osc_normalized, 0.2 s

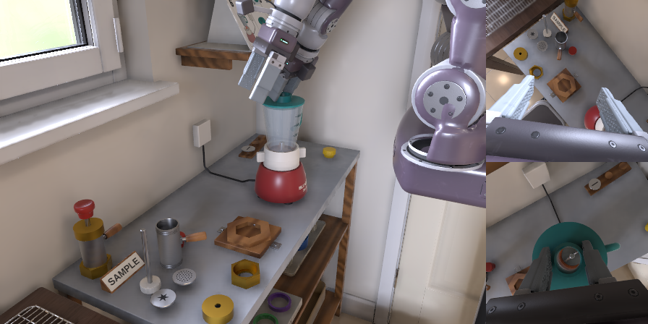R 457 -57 296, 47 -17 -86, -32 -95 1, 46. L 417 195 369, 35 28 -89, 63 -77 1, 94. Base. Camera 63 918 575, 42 -81 -41, -89 -46 -2

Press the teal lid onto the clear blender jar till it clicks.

[-0.005, -0.001, -0.035, 0.000, 0.000, 0.000, 0.24, -0.007, 0.000, 0.003, 0.000, 0.000, 0.000, -1.00, 0.000, 0.000, 0.000]
